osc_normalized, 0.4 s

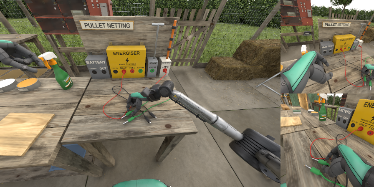R 469 10 15, -30 40 -87, 80 60 0, 11, tips 15 29 124, 15 65 125, 6 44 75, -10 40 66, -22 39 60. L 520 335 246, -2 -65 -76, -100 4 -1, 11, tips 15 -28 124, 16 -65 125, 6 -44 74, -10 -40 66, -21 -39 60. Base. Head -5 32. Camera 182 -8 420, 71 -7 -70, -9 -100 2

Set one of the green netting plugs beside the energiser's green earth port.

[-0.005, 0.007, -0.004, 0.000, 0.000, 0.000, 0.75, -0.006, -0.001, 0.000, 0.000, 0.000, 0.000, 0.000, 0.000, 0.000, 0.000, 0.000, 0.000, 0.000, 0.000, 0.000, 0.000, 0.000, 0.000, 0.000, 0.000, 0.000, 0.76, 0.000, 0.000, 0.000, 0.000, 0.000, 0.000, 0.000, 0.000, 0.000, 0.000, 0.000, 0.000, 0.000, 0.000, 0.000, 0.000, 0.000, 0.000, 0.000, 0.000]
